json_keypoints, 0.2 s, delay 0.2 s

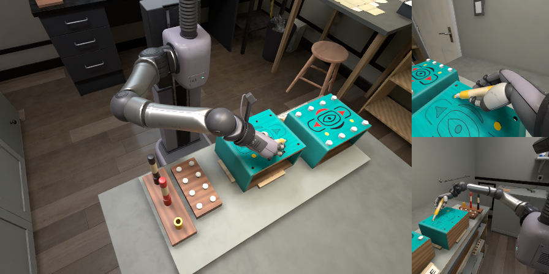R 588 4 188, -14 74 -66, 98 18 -1, 11, tips 13 25 104, 20 50 106, 5 47 105, -9 36 47. Base. Camera 800 -374 708, -50 33 -80, 49 87 4
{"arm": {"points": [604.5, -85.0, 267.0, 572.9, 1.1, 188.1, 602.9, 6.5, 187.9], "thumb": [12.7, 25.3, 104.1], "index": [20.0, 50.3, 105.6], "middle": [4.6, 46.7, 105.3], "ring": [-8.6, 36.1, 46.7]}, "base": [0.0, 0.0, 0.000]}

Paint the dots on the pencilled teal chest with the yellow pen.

{"arm": {"points": [603.0, -78.9, 266.7, 576.5, 8.1, 187.7, 596.2, 11.6, 187.6], "thumb": [13.7, 39.3, 100.1], "index": [18.0, 39.4, 101.7], "middle": [4.6, 42.7, 103.3], "ring": [-8.5, 35.8, 46.6]}, "base": [-0.1, 0.1, 0.000]}
